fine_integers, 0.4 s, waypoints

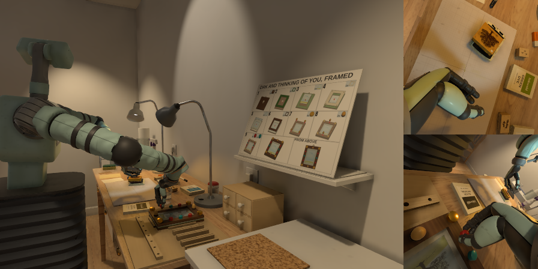R 472 -139 56, -1 0 -100, -34 94 0, 8, tips 14 26 105, 17 47 106, 4 46 105. L 447 241 112, 90 -15 -42, 33 -41 85, 13, tips 10 -16 105, 17 -43 105, 3 -42 105. Base. Camera 198 -1168 445, 41 91 -9, 91 -41 -1
47184,-13923,5594,5345,-30901,-30,801,1416,2604,10516,1718,4730,10623,352,4600,10499,44683,24128,11221,18939,10940,10808,1346,999,-1631,10503,1725,-4311,10547,272,-4162,10481,0,0,0

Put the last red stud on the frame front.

47076,-13862,5134,5352,-30902,-33,0,1515,4004,10116,1682,3571,10199,362,4372,10444,44645,24137,11236,18936,10938,10812,1315,1004,-1609,10504,1722,-4240,10516,312,-4102,10460,-1,6,-1
